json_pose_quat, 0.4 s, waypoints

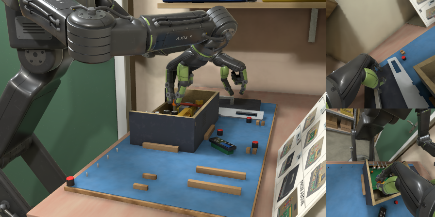R 417 -195 146, -12 -12 -99, -68 73 -1, 3, tips 15 38 125, 24 53 126, 6 58 126, -10 41 60, -21 41 55. L 585 139 88, 18 -3 -98, -97 17 -18, 8, tips 15 -31 124, 16 -64 125, 6 -44 74, -10 -40 66, -21 -39 60. Base. Camera 532 -1081 390, -16 94 -29, 99 16 -1
{"right": {"position": [0.417, -0.195, 0.146], "rotation": [0.079, 0.365, -0.927, 0.034], "gripper": 0.003, "thumb": [0.015, 0.038, 0.125], "index": [0.024, 0.053, 0.126], "middle": [0.006, 0.058, 0.126], "ring": [-0.010, 0.041, 0.060], "little": [-0.021, 0.041, 0.055]}, "left": {"position": [0.585, 0.139, 0.088], "rotation": [0.058, -0.640, 0.763, -0.069], "gripper": 0.008, "thumb": [0.015, -0.031, 0.124], "index": [0.016, -0.064, 0.125], "middle": [0.006, -0.044, 0.074], "ring": [-0.010, -0.040, 0.066], "little": [-0.021, -0.039, 0.060]}, "base": [0.000, 0.000, 0.000]}

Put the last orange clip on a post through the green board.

{"right": {"position": [0.415, -0.189, 0.138], "rotation": [0.070, 0.504, -0.860, 0.044], "gripper": 0.000, "thumb": [0.016, 0.044, 0.123], "index": [0.023, 0.050, 0.125], "middle": [0.006, 0.055, 0.125], "little": [-0.021, 0.040, 0.054]}, "left": {"index": [0.015, -0.063, 0.125]}}
